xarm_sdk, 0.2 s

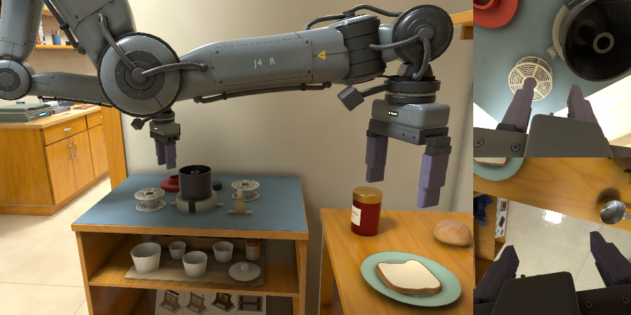R 538 -384 1108, 0 0 -100, 0 -100 0, 94. L 283 259 990, 0 0 -100, 33 -94 0, 45. Base. Camera 155 -770 1298, 31 91 -28, 94 -33 -2
right.set_servo_cartesian([538.1, -383.9, 1107.6, -179.9, 0.0, 0.0])
right.set_gripper_position(850)
left.set_servo_cartesian([282.6, 259.2, 990.2, 180.0, -0.1, 19.4])
left.set_gripper_position(404)
base.move(0.0, 0.0, 0.0)

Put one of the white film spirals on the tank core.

right.set_servo_cartesian([538.1, -384.3, 1107.7, -180.0, 0.0, 0.0])
left.set_servo_cartesian([242.6, 272.9, 967.2, 180.0, -0.1, 19.4])
left.set_gripper_position(765)
